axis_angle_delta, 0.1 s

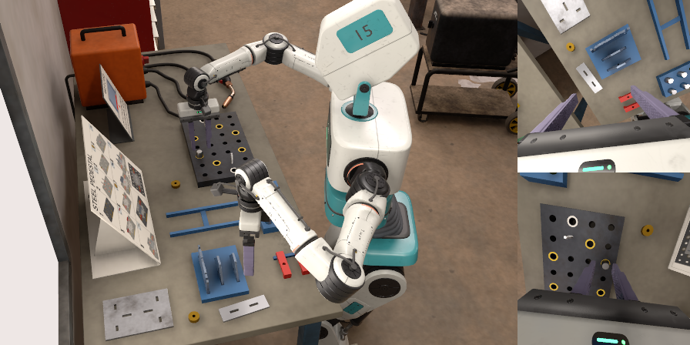R 555 -175 81, 0 0 -100, 94 33 0, 40. L 337 355 178, 0 0 -100, 0 -100 0, 128. Base. Camera 258 1327 1308, 5 -75 -66, -100 -8 2

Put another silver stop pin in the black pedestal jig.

right position: -3.7 2.2 1.7; rotation: -0.58 0.78 -0.25 0.1
left position: 0.0 0.0 0.0
base: 0.0 0.0 0.0
